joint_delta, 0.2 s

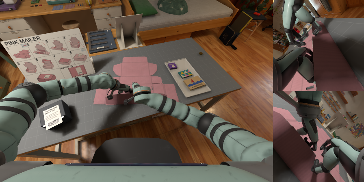R joints 35 17 -57 100 26 -91 87, 438 8 53, 13 2 -99, 98 18 13, 21, tips 11 20 89, 13 69 91, 5 36 63. L joints 55 39 -78 82 90 -37 -13, 458 70 1, 1 0 -100, -35 94 0, 32, tips 12 -9 91, 13 -70 91, 5 -37 62. Torso joints 348. Base. Head 0 55. Camera 77 0 626, 55 0 -84, 0 -100 0

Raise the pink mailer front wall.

R520503488451513548496513t505486502i500501500m500500500 L491494499488504507485502t506502500i500499502m501500500 T499 B500500500
